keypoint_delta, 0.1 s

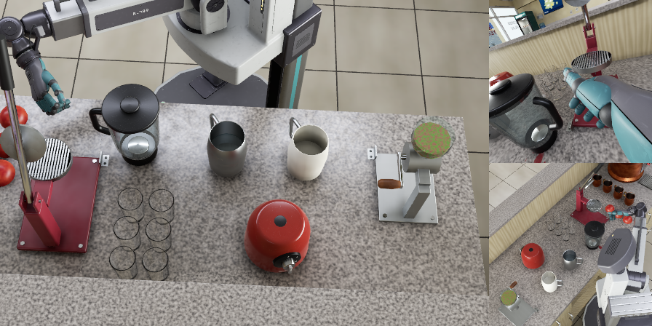R -407 1469 972, 81 57 -11, -14 1 -99, 0, tips 64 96 80, 23 68 105, 5 70 111, -13 65 105, -30 59 92. Camera 2501, 3 88 47, 100 -3 0

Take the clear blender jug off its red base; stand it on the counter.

done
